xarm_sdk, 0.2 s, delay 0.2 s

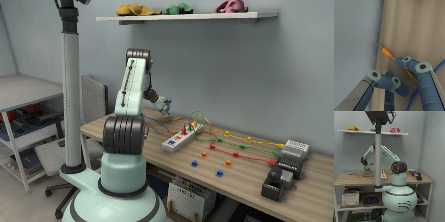R 603 294 54, 58 -30 -76, -68 35 -65, 32, tips 0 29 102, 19 10 146, -18 11 147. Base. Camera -486 -518 622, 73 57 -37, 60 -80 -3
arm.set_servo_cartesian([603.4, 293.8, 53.7, -139.4, 0.0, -117.2])
arm.set_gripper_position(189)
arm.move_thumb(0.0, 28.8, 101.9)
arm.move_index(18.7, 10.4, 146.2)
arm.move_middle(-18.4, 10.5, 146.5)
base.move(0.0, 0.0, 0.0)

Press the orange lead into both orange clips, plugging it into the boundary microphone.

arm.set_servo_cartesian([633.6, 277.1, 42.1, -140.3, -0.3, -115.0])
arm.move_thumb(0.0, 28.8, 102.6)
arm.move_index(18.6, 10.4, 146.2)
arm.move_middle(-18.4, 9.9, 146.0)
base.move(0.0, -0.1, 0.0)
